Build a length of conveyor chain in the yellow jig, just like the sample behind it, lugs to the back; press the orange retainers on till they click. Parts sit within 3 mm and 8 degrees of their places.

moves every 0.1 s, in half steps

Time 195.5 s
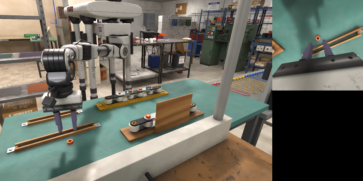C522 R441585367500600500403500474034e431533456

R497562503
R499552502
R499538502
R500524500
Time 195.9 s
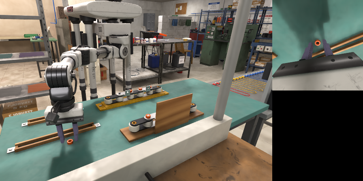C522 R441596367500600500403500474034e429538457

R500512500
hold
hold
R500498500501500498466
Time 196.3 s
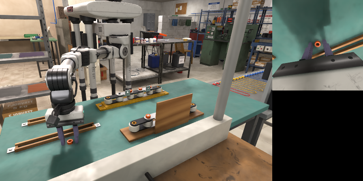C522 R441598367500600500403500474034e429539457

hold
hold
R500500500
hold
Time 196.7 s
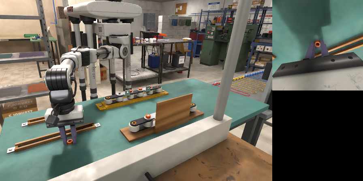C522 R441598367500600500403501474019e429539456

hold
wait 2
R500486500
R500470500
R500442500
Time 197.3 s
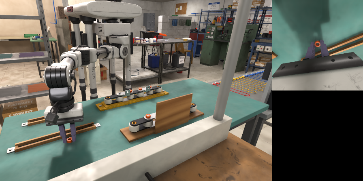C522 R441595367500600500403500474019e429538457

R503420503
R509410516
R516418536
R528442560
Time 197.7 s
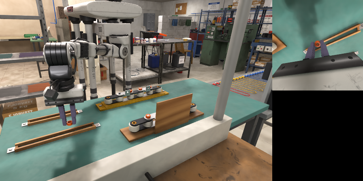C522 R442577371500600500403500474019e427529459

R537468581
R542488594502500501500
R543498597
R547502598
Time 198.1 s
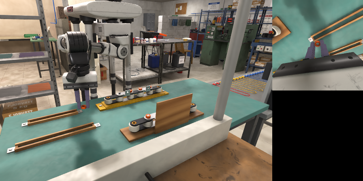C522 R451573389499600500403499474019e412525470

R545502598
R545500598e461500538
R547502598e467502534
R547502598
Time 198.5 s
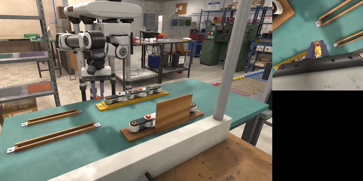C522 R459573407500600500403500474019e403524478

R544502599
R544502599
R545502598
R547506594500500500500
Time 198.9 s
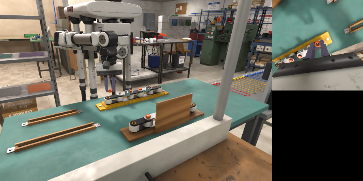C522 R470573430500600500403500474019e399522485

R543512588
R531518568
R522522543
R511520522
